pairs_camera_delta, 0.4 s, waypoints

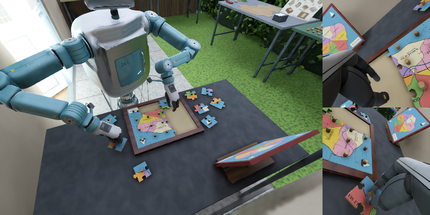R -203 152 667, 0 66 75, 99 11 -11, 1, tips 15 35 125, 16 58 125, 6 44 69. L 56 -2 805, 2 67 74, -52 -63 58, 16, tips 15 -25 124, 15 -69 126, 7 -43 74. Base. Camera 677, -1 -66 -75

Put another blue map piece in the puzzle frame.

R: position x=+47 y=-46 z=+40 rotation rx=+0.0 ry=-23.4 rz=-26.8 grip=-1 thumb thumb_x=+0 thumb_y=+5 thumb_z=-1 index index_x=+0 index_y=-5 index_z=-1 middle middle_x=+0 middle_y=+0 middle_z=+0 | L: position x=+113 y=-24 z=+20 rotation rx=+0.4 ry=-16.4 rz=-18.0 grip=+1 thumb thumb_x=+0 thumb_y=+0 thumb_z=+0 index index_x=+0 index_y=+0 index_z=+0 middle middle_x=+0 middle_y=+0 middle_z=+0 | base forward=+0 left=+0 turn_left=+0.0
